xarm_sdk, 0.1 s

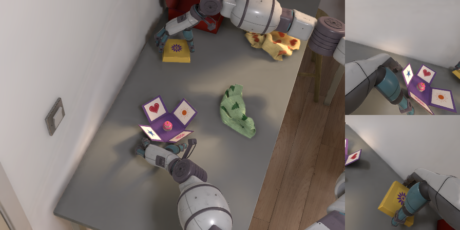R 1024 33 68, -2 7 -100, 72 70 4, 102, tips 22 -5 154, 29 118 156, 5 116 155. L 761 385 50, 41 -64 -65, -81 -58 6, 119, tips 21 14 152, 30 -127 154, 6 -130 155. Camera 89 1111 1631, 38 -43 -82, -73 -68 2
right.set_servo_cartesian([1023.8, 32.9, 68.4, 177.9, -3.5, 134.3])
right.set_gripper_position(725)
right.move_thumb(21.6, -5.0, 154.4)
right.move_index(29.3, 117.6, 155.8)
right.move_middle(5.3, 116.3, 154.8)
left.set_servo_cartesian([761.5, 384.7, 49.5, 174.4, -49.4, -50.1])
left.set_gripper_position(850)
left.move_thumb(21.3, 14.4, 151.6)
left.move_index(30.0, -126.9, 154.5)
left.move_middle(5.6, -130.1, 154.7)

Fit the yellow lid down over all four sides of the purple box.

right.set_servo_cartesian([1001.9, 61.1, 97.5, 175.7, -6.7, 141.0])
right.set_gripper_position(621)
right.move_thumb(21.5, 2.4, 155.8)
right.move_index(29.1, 115.4, 156.0)
right.move_middle(5.6, 110.0, 154.7)
left.set_servo_cartesian([761.9, 383.7, 49.3, 174.4, -49.4, -50.2])
left.move_thumb(21.4, 15.2, 151.6)
left.move_index(30.1, -130.0, 153.3)
left.move_middle(5.7, -130.1, 154.7)
